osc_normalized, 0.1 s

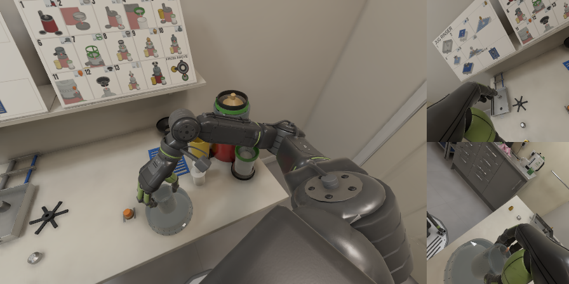R 352 -94 147, 0 -1 -100, 3 100 -1, 49, tips 15 14 124, 21 78 125, 4 79 126, -13 72 122, -27 74 109. L 414 194 423, 0 0 -100, -100 0 0, 96, tips 15 12 123, 21 -106 124, 4 -106 125, -13 -107 122, -28 -104 102. Base. Head -40 46. Camera 84 -52 604, 53 -45 -72, -64 -77 0

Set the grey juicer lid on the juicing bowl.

[0.000, 0.000, 0.000, 0.000, 0.000, 0.000, 0.29, 0.000, 0.000, 0.000, 0.000, 0.000, 0.000, 0.000, 0.000, 0.000, 0.000, 0.000, 0.000, 0.000, 0.000, 0.000, 0.000, 0.000, 0.000, 0.000, 0.000, 0.000, -1.00, 0.000, 0.000, 0.000, 0.000, 0.000, 0.000, 0.000, 0.000, 0.000, 0.000, 0.000, 0.000, 0.000, 0.000, 0.000, 0.000, 0.000, 0.000, 0.000, 0.000]
